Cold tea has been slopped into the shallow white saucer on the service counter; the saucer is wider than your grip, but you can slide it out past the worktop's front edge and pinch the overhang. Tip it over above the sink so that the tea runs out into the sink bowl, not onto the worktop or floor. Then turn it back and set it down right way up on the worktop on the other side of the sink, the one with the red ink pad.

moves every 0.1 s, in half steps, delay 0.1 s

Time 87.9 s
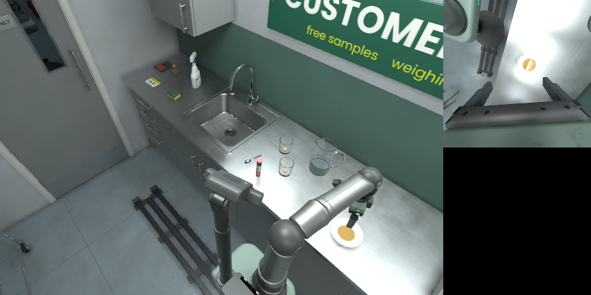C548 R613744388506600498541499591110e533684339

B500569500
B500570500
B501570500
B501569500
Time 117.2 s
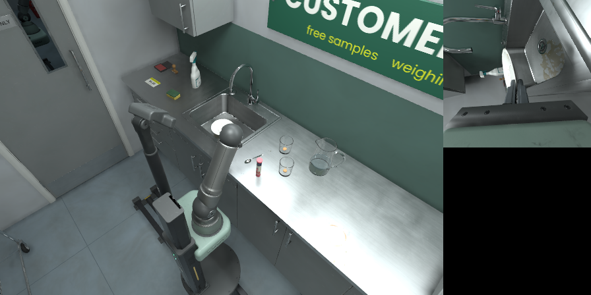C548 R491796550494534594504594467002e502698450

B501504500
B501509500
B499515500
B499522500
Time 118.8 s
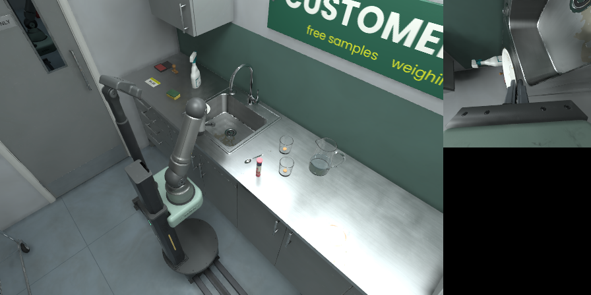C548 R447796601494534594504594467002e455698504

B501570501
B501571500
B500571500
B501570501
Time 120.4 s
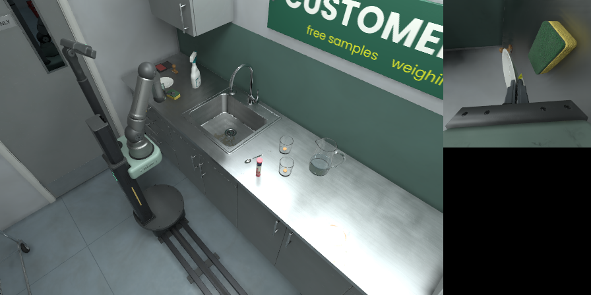C548 R377796681494534594504594467002e388698582

B501517501
B499511500
B500505500
hold
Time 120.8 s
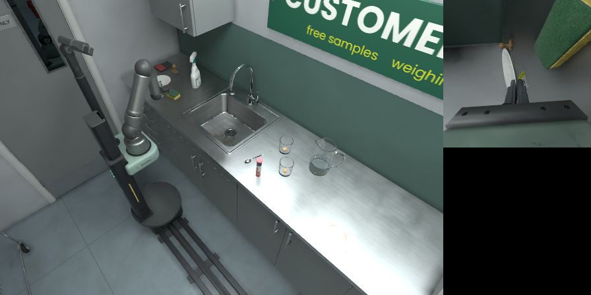C548 R373796686494534594505594467002e384698586

hold
hold
hold
R492502498501506502500
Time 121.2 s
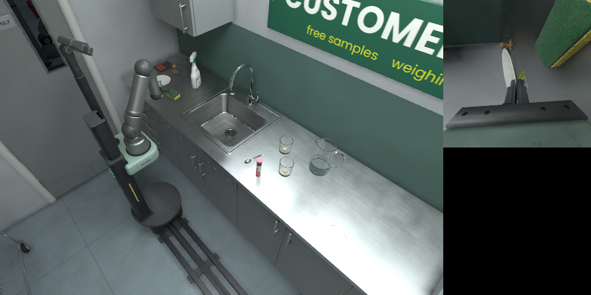C548 R373796686493534594504594467002e384698586

R480504494501514502500
R464506492502524499500
R452510487502534499500
R445512482501540502500
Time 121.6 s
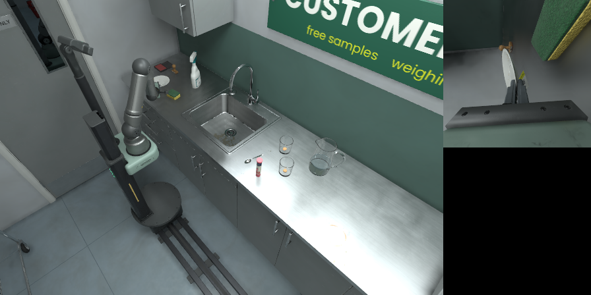C548 R367797684507533594499594467002e376697591

R442514479501542502500
R441514477501544502500
R440514478501544502500
R439514477500542500500
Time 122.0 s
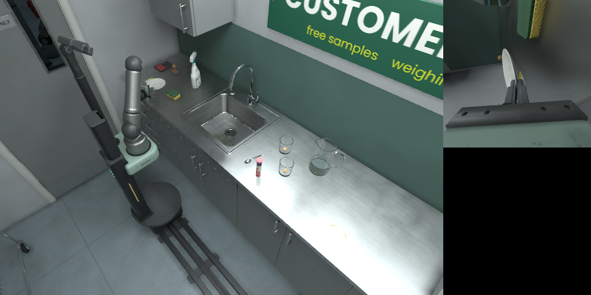C548 R355800680537533587487594469002e363701603

R439514477500542500500
R440514478503540501500
R445516480503536501500
R457522484500528500500
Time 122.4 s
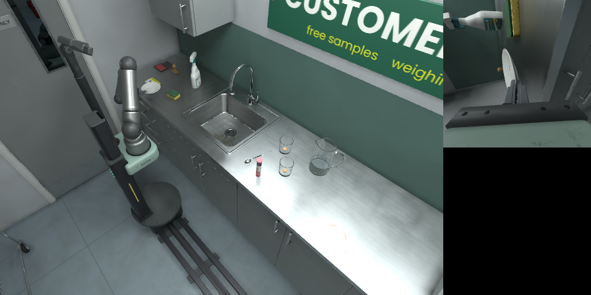C548 R342804675562533571478594475002e350710615

R469526488500520500500
R485528495502510499500
R494528499
R500526500
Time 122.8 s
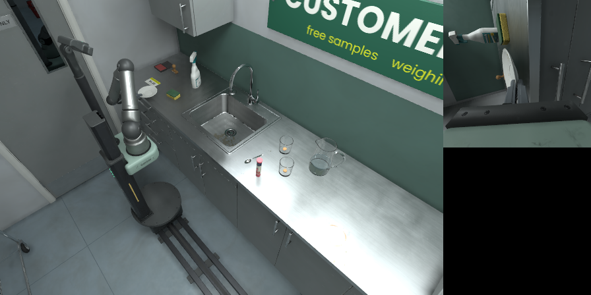C548 R336810672571533562475594478002e345717622

R500524500500500500500
R500516500
R500510500
hold
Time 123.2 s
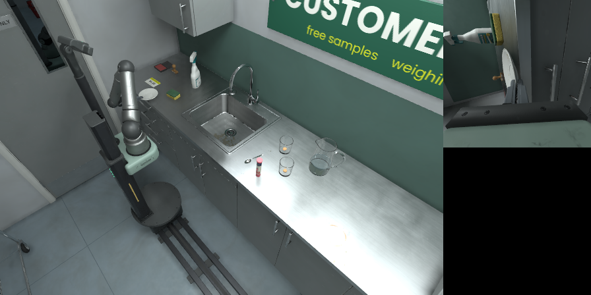C548 R336814672571534562475594478002e344720624

hold
hold
R500500500500500500500
hold
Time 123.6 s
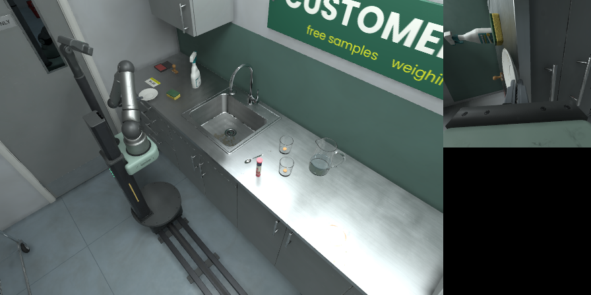C548 R336814672571533562475594478002e344720624

hold
hold
hold
hold
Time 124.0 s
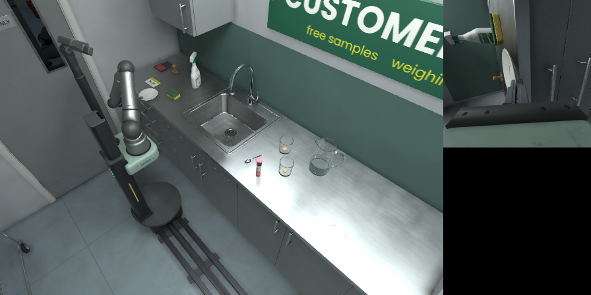C548 R336814672571533562475594478002e344720624

hold
hold
R500500500500500500518
hold
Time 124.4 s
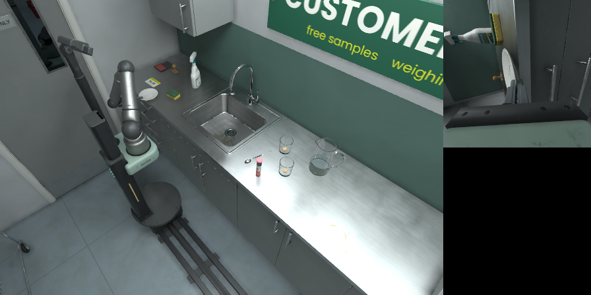C548 R336814672571533562475594478007e344720624

hold
hold
R499500498
R493498493
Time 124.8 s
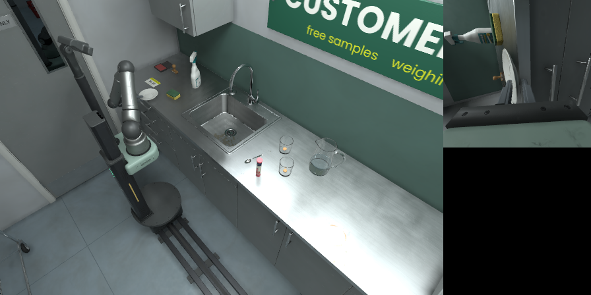C548 R336814672571533562475594478020e344720624

R484494486
R477490479499500503500
R474488476499500503480
R482494483
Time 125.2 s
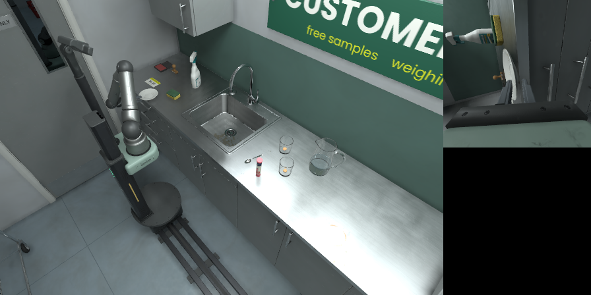C548 R332813669570534562474594478020e341718622

R492500495
R505502504
R514502510
R520502518
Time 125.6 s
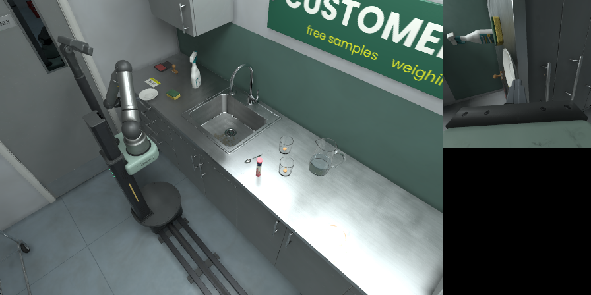C548 R331812668571534562474594478000e342718623

R526500524
R529500524
R526500524
R523500521
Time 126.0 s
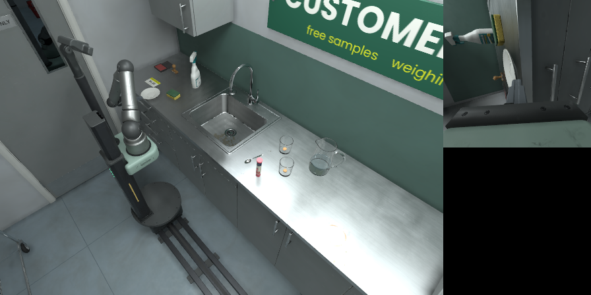C548 R337813673571534562474594478000e345718623

R516498514
R499492498
R483484487498500501500
R469474479494500506500
